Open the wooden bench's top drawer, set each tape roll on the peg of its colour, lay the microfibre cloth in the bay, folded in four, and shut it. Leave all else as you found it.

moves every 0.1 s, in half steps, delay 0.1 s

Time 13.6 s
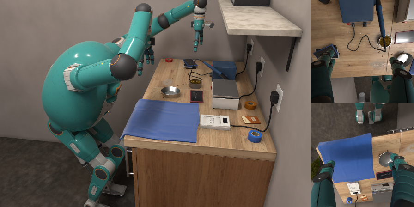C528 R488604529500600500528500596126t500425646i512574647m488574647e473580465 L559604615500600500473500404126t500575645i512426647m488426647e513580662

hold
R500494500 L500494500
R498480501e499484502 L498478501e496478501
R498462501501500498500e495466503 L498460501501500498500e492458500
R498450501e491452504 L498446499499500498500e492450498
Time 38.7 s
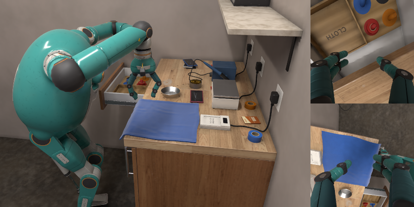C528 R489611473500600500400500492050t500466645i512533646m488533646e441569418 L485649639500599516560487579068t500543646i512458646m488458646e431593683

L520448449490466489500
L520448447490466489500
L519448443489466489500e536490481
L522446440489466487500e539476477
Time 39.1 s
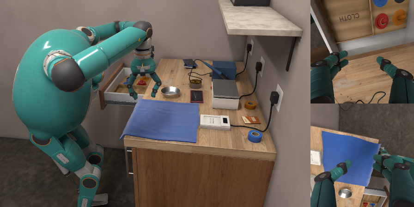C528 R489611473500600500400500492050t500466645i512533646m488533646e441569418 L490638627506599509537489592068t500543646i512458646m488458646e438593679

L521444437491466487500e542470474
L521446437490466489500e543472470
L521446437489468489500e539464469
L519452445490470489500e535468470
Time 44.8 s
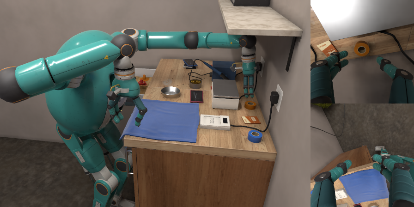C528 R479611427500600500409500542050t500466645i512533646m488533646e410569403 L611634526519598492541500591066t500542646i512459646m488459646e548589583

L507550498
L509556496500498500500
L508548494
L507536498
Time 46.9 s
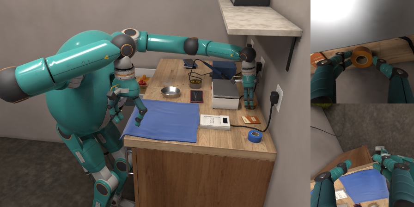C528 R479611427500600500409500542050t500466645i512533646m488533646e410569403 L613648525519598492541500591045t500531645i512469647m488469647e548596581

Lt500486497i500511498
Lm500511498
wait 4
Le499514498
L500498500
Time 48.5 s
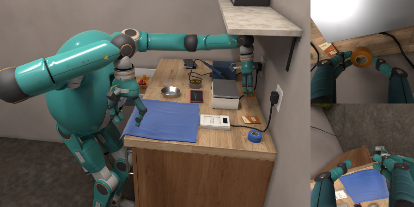C528 R479611427500600500409500542050t500466645i512533646m488533646e410569403 L611632530518596480544510589043t500530645i512470646m488470647e548594592

L508464602469510500500
L509470606473510499500
L506476607475510500500
L504478609478510498500
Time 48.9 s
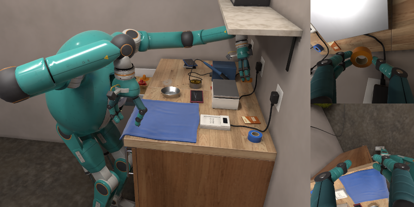C528 R479611427500600500409500542050t500466645i512533646m488533646e410569403 L612624550516589457550530581043t500530645i512470646m488470647e544595615

L501482610482508497500
L499484612484508498500
L495486611488508499500
L491488609490508497500
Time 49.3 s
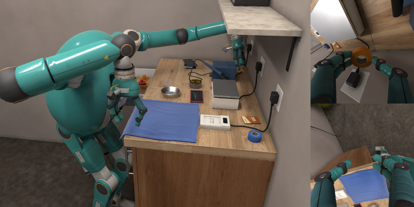C528 R479611427500600500409500542050t500466645i512533646m488533646e410569403 L612620573514581444556540572043t500530645i512470646m488470647e537595630

L484492607493508496500
L477494608495510497500
L471494606497510495500
L464494602499510496500
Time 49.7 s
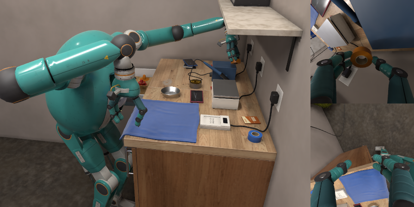C528 R479611427500600500409500542050t500466645i512533646m488533646e410569403 L609618597512577438562543566043t500530645i512470646m488470647e530592640

L455498598503510497500
L450500594505508495500e455482546
L450502578507508496500e452486541
Re502498501 L453502560507506496500e453476537
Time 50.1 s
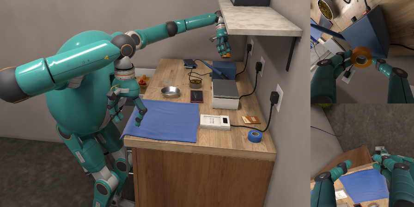C528 R479611427500600500409500542050t500466645i512533646m488533646e410569403 L600617618511578438568540562043t500530645i512470646m488470647e520588650

L455502552507506498500e454472531
L455506546507506498500e461490529
L456506540507506498500e462504527
L456506540507504498500e462512527
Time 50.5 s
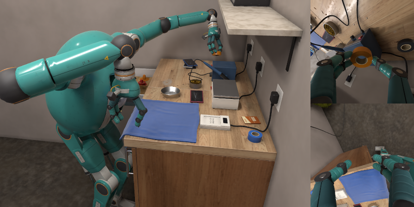C528 R479611427500600500409500542050t500466645i512533646m488533646e410569403 L590618630510580441572534560043t500530645i512470646m488470647e510585657

L452508539507506498500
L438506545509508498500
L424510552511508497500
L415512556514508495500
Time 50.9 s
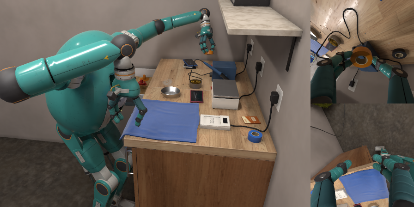C528 R479611427500600500409500542050t500466645i512533646m488533646e410569403 L579619639510584446575530559043t500530645i512470646m488470647e501589664

L408514556514508495500e418528536
Re500498500 L405518551513508497500e406504533
L405520547513508497500e402494527
L405522545513508497500e406498520
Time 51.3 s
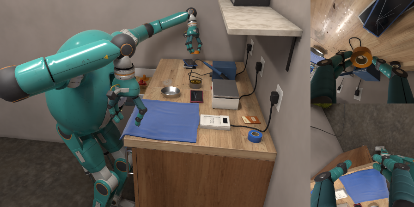C528 R479611427500600500409500542050t500466645i512533646m488533646e410568403 L559623651510588454579521557043t500530645i512470646m488470647e483595671

L405522545513508497500e399492514
L404524542513508499500e400492508
L404524541513508499500e404506501
L404530541511508499500
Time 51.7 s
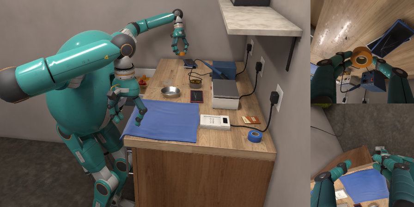C528 R479610427500600500409500542050t500466645i512533646m488533646e410569403 L538628661510592462583513554043t500530645i512470646m488470647e461594674

L404532541511508499500
L407534539511508499500
L405538539511508499500
L407540539509508498500
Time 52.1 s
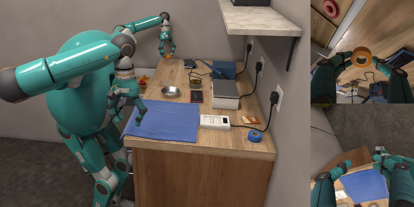C528 R479611427500600500409500542050t500466645i512533646m488533646e410569403 L518635670510595470586507550043t500530645i512470646m488470647e441599672

L409544540508508500500
L413550539508508500500
L415554537508508500500
L418562534506508500500
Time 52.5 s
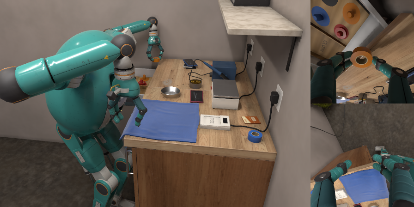C528 R479611427500600500409500542050t500466645i512533646m488533646e410569403 L498645678509596475589503545043t500530645i512470646m488470647e424603665

L425570534506510500500e454532465
L441574528506510500500e465536468
L457576522506508500500e480532476
L478560513504506501500e492526485
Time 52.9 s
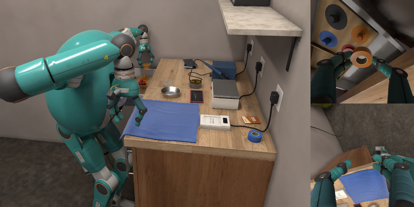C528 R479611427500600500409500542050t500466645i512533646m488533646e410569403 L482660685508597479592501539043t500530645i512470646m488470647e414610658

L491540504502504501500
L498518499
L500506500
hold
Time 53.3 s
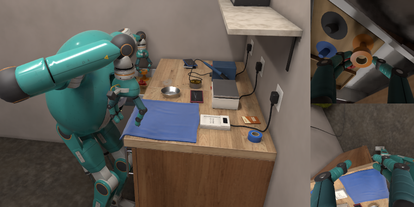C528 R479611427500600500409500542050t500466645i512533646m488533646e410569403 L479669687508598480593500536043t500530645i512470646m488470647e413614655

hold
L500504506
L501510513
L501522511
L501532504
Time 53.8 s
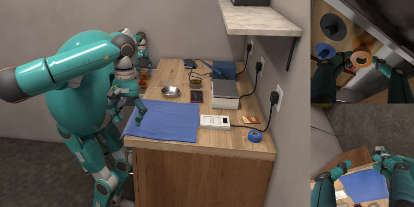C528 R479611427500600500409500542050t500466645i512533646m488533646e410569403 L479670688507598480593500536043t500530645i512470646m488470647e413614656

L500538500
L500538500
L500532500
L500522500t500490498i500508498m500509498
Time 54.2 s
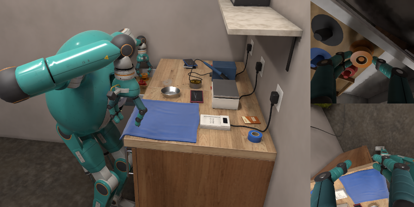C528 R479611427500600500409500542050t500466645i512533646m488533646e410569403 L479678689508598480593500536043t500530645i512470646m488470647e414618655

L500512500t500497499i500503499m500503499
Lt500501500i500499500m500499500
Lt500502500i500498500m500498500
Lt500503500i500496500m500496500
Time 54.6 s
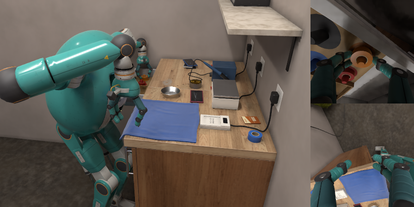C528 R479611427500600500409500542050t500466645i512533646m488533646e410569403 L479681689507598480593500536045t500532646i512469646m488469647e415619655

Lt500504500i500496500m500496500
Lt500505500i500495500m500495500
Li500497500m500497500
hold
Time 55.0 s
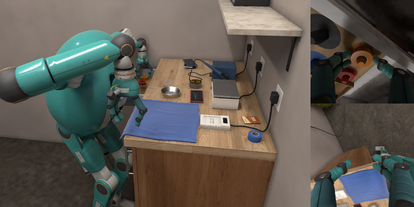C528 R479611427500600500409500542050t500466645i512533646m488533646e410569403 L479681689507598480593500536055t500536646i512465646m488464647e415619655

hold
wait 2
L500486500
L500468500502502501500
L503442497507506498500e487476501
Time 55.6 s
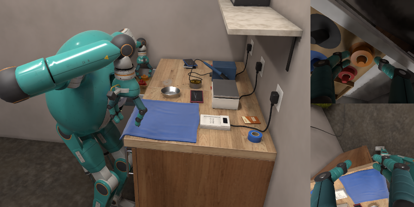C528 R479611427500600500409500542050t500466645i512533646m488533646e410569403 L479680688508598480593500536057t500538646i512464646m488464647e415618655

L509420490514510493500e480470497
L524408480517514490500e482464499
L538404473515518490500t500504500i500496500m500496500e492466506
L554410469512520487500t500506500i500494500m500494500e508472515
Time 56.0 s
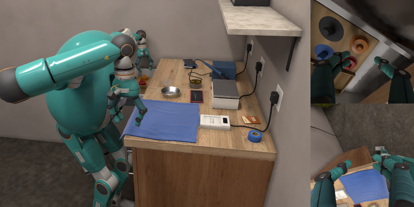C528 R479611427500600500409500542050t500466645i512533646m488533646e410569403 L482664687511599489595493529057t500538646i512464646m488464647e411612655

L567418466508522486500t500505500m500495500
L577430467504524485500
L583440468501526482500
L591448471499528481500
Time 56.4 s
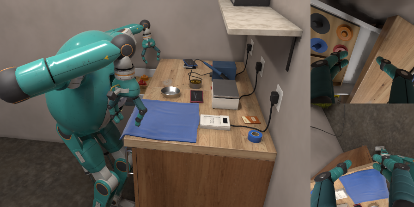C528 R479611427500600500409500542050t500466645i512533646m488533646e410569403 L495646680519598494597482513067t500543646i512459646m488459647e415606660

L597456472499528481500
L602466474497528481500
L604474476497528479500
L605480479499528481500
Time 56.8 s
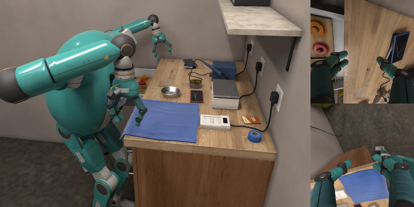C528 R479611427500600500409500542050t500466645i512533646m488533646e410569403 L516636674531594487595468493068t500543646i512458646m488458647e429605667

L607484479499528481500e586514521
L607490479501526482500
L609492482503524482500
L610496482506524485500
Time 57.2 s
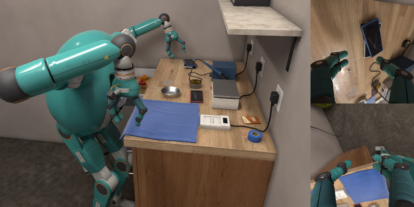C528 R479611427500600500409500542050t500466645i512533646m488533646e410569403 L540632669540589479586456474068t500543646i512458646m488458647e447607672

L609498482507524488500
L609500482509522488500
L609502482511520490500
L610504478514518493500
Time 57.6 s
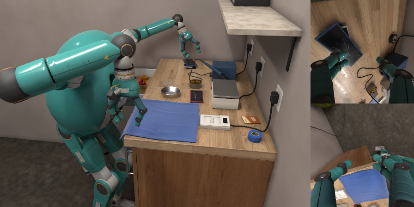C528 R479611427500600500409500542050t500466645i512533646m488533646e410569403 L564632665544586476575450457068t500543646i512458646m488458647e467605673

L608506475518518494500
L610508469523518498500
L604508468526516503500
L571504476522510504500
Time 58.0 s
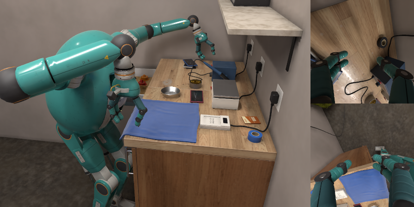C528 R479611427500600500409500542050t500466645i512533646m488533646e410569403 L588633660543588481566454440068t500543646i512458646m488458647e489596669

L539502486516504502500
L523506490510502503500
L524504488510502503500e526460480
L525504486510504503500
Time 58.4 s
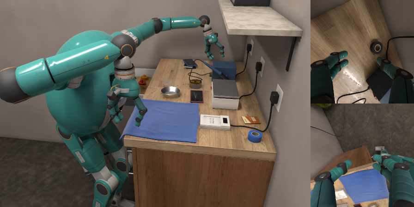C528 R479611427500600500409500542050t500466645i512533646m488533646e410569403 L599633656540591490564464432068t500543646i512458646m488458647e501586663

L523506483509504505500
L522504487509504505500e531460471
L520500495508502502500e524482480
L514502495508502502500e520502489
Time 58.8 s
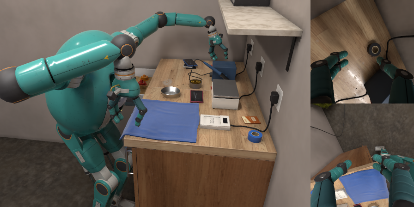C528 R479611427500600500409500542050t500466645i512533646m488533646e410569403 L604634653537593496563472427068t500543646i512458646m488458647e508576657

L513502489507502504500e517510490
L514502487507502504500e521520491
L514502487507502504500e519530493
L513504489507502504500e519538493
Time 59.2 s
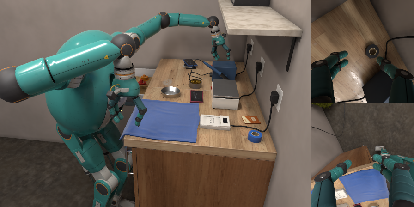C528 R479611427500600500409500542050t500466645i512533646m488533646e410569403 L607634651535594501562477425068t500543646i512458646m488458647e513580655

L515500492508502502500
L513502491508502502500
L514504487509502505500
L521506475514504508500
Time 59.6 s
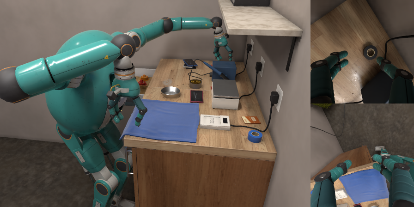C528 R479611427500600500409500542050t500466645i512533646m488533646e410569403 L610635649533594505562483423068t500543646i512458646m488458647e517586652

L531508461520506512500
L527508462520506512500
L516506471514506508500
L506502485
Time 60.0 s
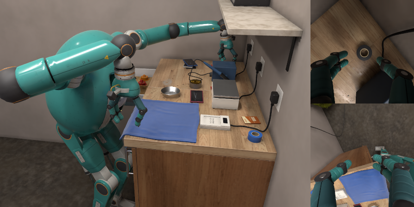C528 R479611427500600500409500542050t500466645i512533646m488533646e410569403 L615636643526595515560496420068t500543646i512458646m488458647e526591645

L501502496502500501500
hold
hold
L504510501
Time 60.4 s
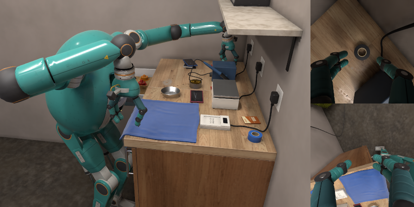C528 R479611427500600500409500542050t500466645i512533646m488533646e410569403 L615636642525595518559500419068t500543646i512458646m488458647e528592642

L505524503t500499500i500501500m500501500
L509542506
L510550509
L511546507
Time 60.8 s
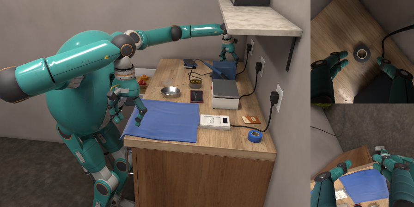C528 R479611427500600500409500542050t500466645i512533646m488533646e410569403 L617641642525595518559500419067t500543646i512458646m488459647e528594642

L509532506
L503516503
hold
Lt500496500i500504500m500504500
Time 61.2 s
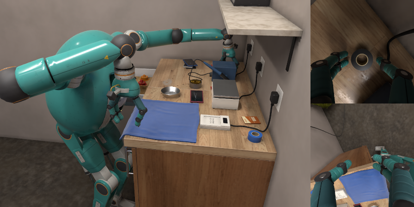C528 R479611427500600500409500542050t500466645i512533646m488533646e410569403 L618648643525595518559500419066t500542646i512459646m488459646e529597640

Lt500495500i500505500m500505500
Lt500495500i500505500
Lt500495500i500505500m500505500
Lt500495500i500505500m500505500
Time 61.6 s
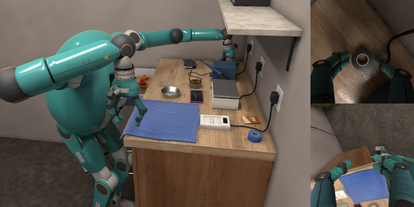C528 R479611427500600500409500542050t500466645i512533646m488533646e410569403 L618648644525595518559500419059t500538646i512463646m488461646e529597640

Lt500495500i500505500m500505500
Lt500495500i500505500m500500501
Lt500495500i500505500m500499500
Lt500495500i500505500
